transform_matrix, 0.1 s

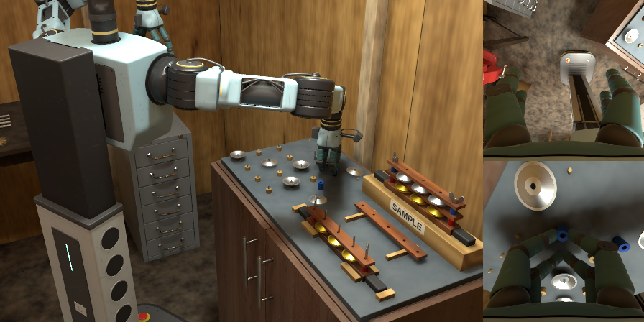R 490 -383 41, 0 0 -100, -97 -26 0, 10, tips 19 -14 131, 19 12 131, -19 5 131, -19 -7 130. L 362 172 332, 0 0 -100, 0 -100 0, 112, tips 19 66 131, 19 -66 131, -19 -66 131, -19 66 131. Base. Camera -776 -1010 831, 70 53 -48, 59 -81 -2
right matrix: 0.256 -0.967 0.002 0.490 -0.967 -0.256 0.001 -0.383 -0.001 -0.002 -1.000 0.041; gripper: 0.010; thumb: 0.019 -0.014 0.131; index: 0.019 0.012 0.131; middle: -0.019 0.005 0.131; ring: -0.019 -0.007 0.130
left matrix: 1.000 0.000 -0.002 0.362 0.000 -1.000 0.002 0.172 -0.002 -0.002 -1.000 0.332; gripper: 0.112; thumb: 0.019 0.066 0.131; index: 0.019 -0.066 0.131; middle: -0.019 -0.066 0.131; ring: -0.019 0.066 0.131
base: 0.000 0.000 0.000

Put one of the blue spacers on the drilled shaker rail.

right matrix: 0.256 -0.967 0.002 0.490 -0.967 -0.256 0.001 -0.383 -0.001 -0.002 -1.000 0.049; gripper: 0.000; thumb: 0.019 -0.004 0.127; index: 0.019 -0.005 0.124; middle: -0.019 -0.010 0.123; ring: -0.019 0.007 0.123
left matrix: 1.000 0.000 -0.001 0.362 0.000 -1.000 0.001 0.172 -0.001 -0.001 -1.000 0.332
